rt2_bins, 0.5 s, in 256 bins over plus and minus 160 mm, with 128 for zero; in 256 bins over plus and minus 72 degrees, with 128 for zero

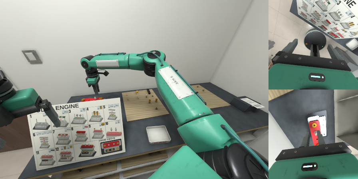R 717 -103 194, 0 0 -100, -90 44 0, 27. L 411 124 317, 0 0 -100, 0 -100 0, 110. Base. Head -32 33. Camera 131 -46 558, 71 -45 -55, -53 -85 0

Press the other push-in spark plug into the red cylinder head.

0 112 19 130 128 128 111 193 128 127 128 128 128 128 0 128 128 128 128 128
